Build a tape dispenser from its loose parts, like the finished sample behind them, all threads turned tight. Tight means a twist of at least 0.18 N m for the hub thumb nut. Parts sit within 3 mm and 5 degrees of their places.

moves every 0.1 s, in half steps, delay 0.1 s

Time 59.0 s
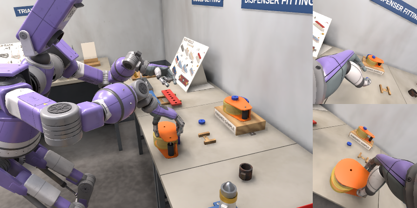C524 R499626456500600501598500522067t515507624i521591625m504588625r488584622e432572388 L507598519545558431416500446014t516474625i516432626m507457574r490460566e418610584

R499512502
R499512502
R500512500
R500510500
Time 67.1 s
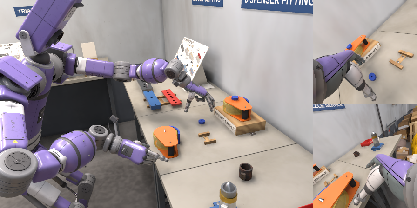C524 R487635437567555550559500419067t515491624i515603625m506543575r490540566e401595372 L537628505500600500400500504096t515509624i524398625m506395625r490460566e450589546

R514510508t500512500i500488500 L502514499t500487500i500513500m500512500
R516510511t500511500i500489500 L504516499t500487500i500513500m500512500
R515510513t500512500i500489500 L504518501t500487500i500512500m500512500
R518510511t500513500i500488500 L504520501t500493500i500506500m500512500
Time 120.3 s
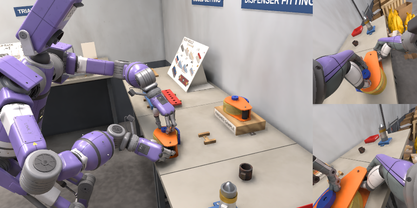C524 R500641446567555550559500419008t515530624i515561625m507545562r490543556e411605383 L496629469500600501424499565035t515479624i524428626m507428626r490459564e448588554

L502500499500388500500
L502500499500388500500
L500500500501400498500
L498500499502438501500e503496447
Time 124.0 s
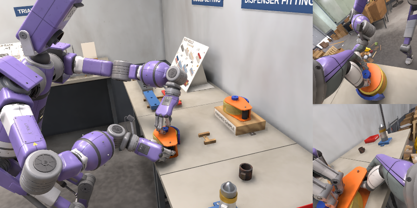C524 R500641447567555550559500419008t515530624i515561625m507545562r490543556e411605383 L496629469500600500548500588028t515475624i525432626m506433626r490457556e452582528

L499500502500406500500
L498500501498398499500t500501500i500497500m500497500r500502504
L498500499498398499500i499498500r500501505
L499502498498398499500r500501505
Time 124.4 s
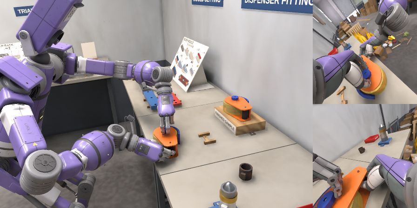C524 R500641446567555550559500419008t515530624i515561625m507545562r490543556e411605383 L497629469501600501484499599033t515477624i525429626m506430626r490458558e450587548

L499500498498398499500r500501505
L499500498498398499500
L500500500498394499500
L501500498500392500500r500500502
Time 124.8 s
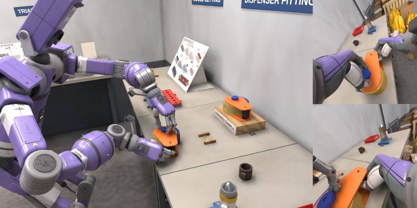C524 R500641447567555550559500419008t515530624i515561625m507545562r490543556e411605383 L496629469500600501423500563034t515477624i524428626m506429626r490459564e449588554

L502500499500390500500
L502500499500388500500r500500502
L500500500500404500500
L498500499502446501500
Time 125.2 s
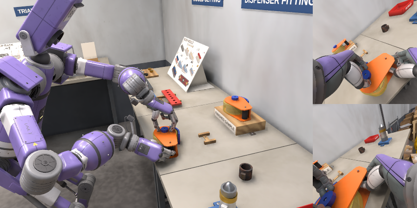C524 R500641446567555550559500419008t515530624i515561625m507545562r490543556e411605383 L497629469500600499400500492034t515477624i524428626m506429626r490459566e450591541

L499500502502480501500
hold
L500500500
hold
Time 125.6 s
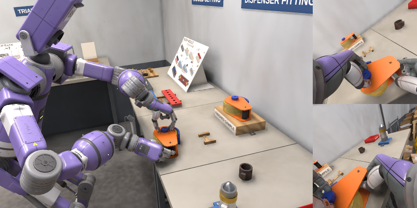C524 R500641447567555550559500419008t515530624i515561625m507545562r490543556e411605383 L497629469500600500403500476034t515477624i524428626m506429626r490459566e450591535

hold
L498502499
L499502498
hold
hold
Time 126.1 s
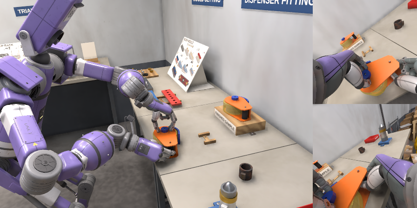C524 R500641447567555550559500419008t515530624i515561625m507545562r490543556e411605383 L496629469500600500403500476034t515477624i524428626m506429626r490459566e450592535

hold
Lt500497501i500505500m500505500
Lt500496501i500506500
Lt500496500i500506500m500506500
Lt500494500i500506500m500500499
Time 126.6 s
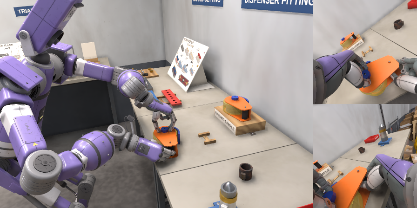C524 R500641446567555550559500419008t515530624i515561625m507545562r490543556e411605383 L496629469500600500403500476029t515476625i524432626m506432626r490459566e450592535

Lt500495499i500503499m500503499
Lt501480494i498509497m500510496r500500498
Lt503467487i497516494m499517493r500500497
Lt503472489i498514495m499514494
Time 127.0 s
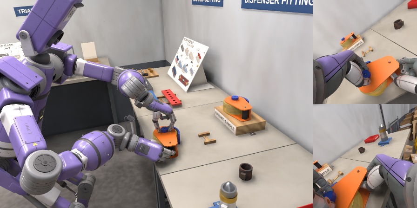C524 R500641446567555550559500419008t515530624i515561625m507545562r490543556e411605383 L496629469500600500403500476024t515473625i524434625m506433625r490459565e450592535

L500500500500506500500t503472489i498515495r500500497
L500498500500520500500r500500497
L499498502500534500500e501492532
L500498500500540500500r500500497
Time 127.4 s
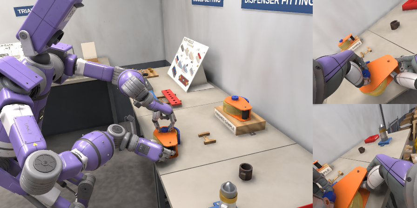C524 R500641446567555550559500419008t515530624i515561625m507545562r490543556e411605383 L496629469500600500401500486022t516471624i524435625m505434625r490459561e450592536

L500498500500540500500t501474490m501513495
L500500500500540500500
L500498500500540500500r500499498
L500498500500540500500t501472489r500499498
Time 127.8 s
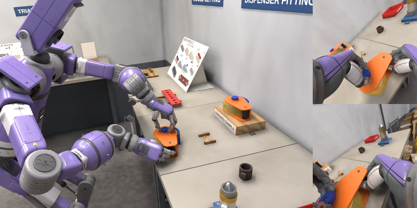C524 R500641446567555550559500419008t515530624i515561625m507545562r490543556e411605383 L496629469500600501401500514022t517472624i524434625m506434625r490459559e449591543

L500498500500540500500t501468487i497517494m500515494
L498498499499540502500t501465485i497519493m499517493r500499499e500490529
L498498499499540502500t501464484i497520493m499518492
L500498500500540500500r499499499
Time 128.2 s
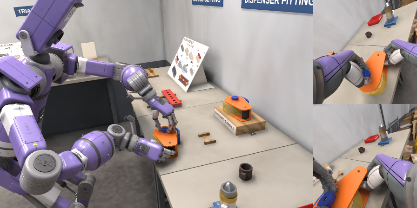C524 R500641446567555550559500419008t515530624i515561625m507545562r490543556e411605383 L496629469500600501409500541022t517471624i524435625m505434625r490458557e449590549

L500498500498536499500
L500500500498528499500
L498500499499518502500
L498500499499514502500
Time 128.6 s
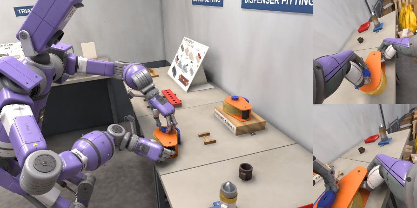C524 R500641446567555550559500419008t515530624i515561625m507545562r490543556e411605383 L497629469501600500421500561021t518471624i524435625m504435625r489457556e448589553

L498500499500514500500t499464484
L500500500500514500500
L500498500500514500500
L498498499500514500500t498464484
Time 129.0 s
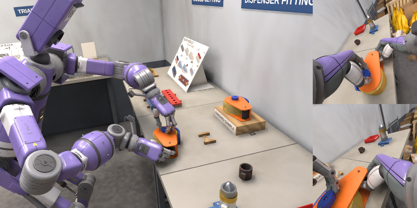C524 R500641446567555550559500419008t515530624i515562625m507545562r490543556e411605383 L496629469500600500426500568021t518471624i524435625m504435625r489457556e448589554

L498500499500514500500
L500500500500516500500
L500500500500516500500
L500500500500514500500t497465484
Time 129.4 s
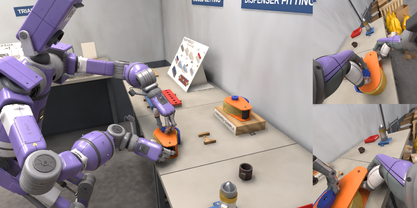C524 R500641446567555550559500419008t515530624i515561625m507545562r490543556e411605383 L496629469501600500433500575021t518471624i524435625m504435625r489457556e448589554

L499498498500514500500
L499500498502514501500
L498500499501514502500t496465484
L498500499499514502500
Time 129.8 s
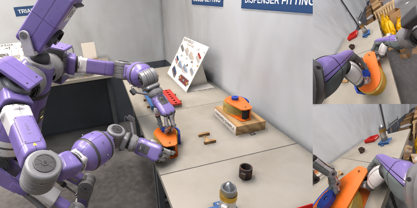C524 R500641446567555550559500419008t515530624i515562625m507545562r490543556e411605383 L496629469501600501440500580021t517471624i524435625m504435625r489457556e448589554

L498500499500516500500e501492502
L498500499500516500500
L500500500500516500500
L500500500500514500500t495465484
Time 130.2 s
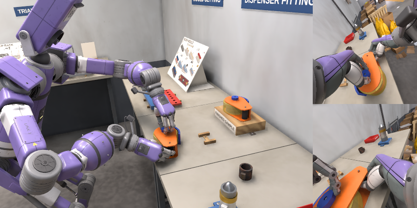C524 R500641446567555550559500419008t515530624i515561625m507545562r490543556e411605383 L496629469500600500449500586021t517471624i524435625m504435625r489457556e449587554

L498498499500514500500
L498498499500514500500
L498500499500516500500
L500500500500516500500
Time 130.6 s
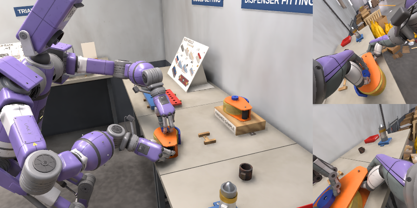C524 R500641446567555550559500419008t515530624i515561625m507545562r490543556e411605383 L496629469501600500457500590021t516471624i524436625m504434625r489457556e449588554

L500500500499518502500
L498500499501528502500
L498500499502538501500
L498500499500542500500
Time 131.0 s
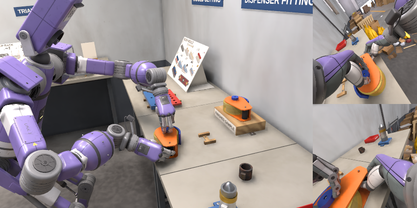C524 R500641446567555550559500419008t515530624i515561625m507545562r490543556e411605383 L496629469500600500471500596020t516471624i524437625m504434625r489457556e449588553

L498500499500542500500
L498500499500542500500
L498500499500540500500
L498500499500530500500t495465484m502518492
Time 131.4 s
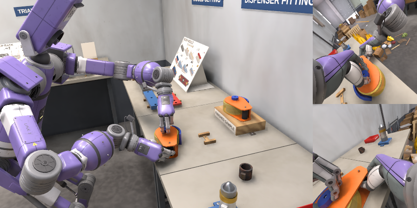C524 R500641446567555550559500419008t515530624i515561625m507545562r490543556e411605383 L497629469501600500499500600019t516470624i523438625m504434625r489457556e450588548

L498500499500520500500
L496500499500516500500
L496500499502516501500t493465484m500517493
R500500500 L500500500500496500500
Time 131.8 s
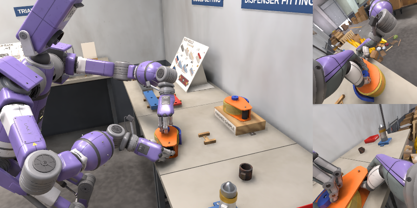C524 R500641446567555550559500419008t515530624i515561625m507545562r490543556e410605383 L496629469501600500512500599020t517471624i523438625m506434625r489457556e451587544

hold
hold
hold
hold
Rt502514496i502486495 Lt497477491i499510496m500512495
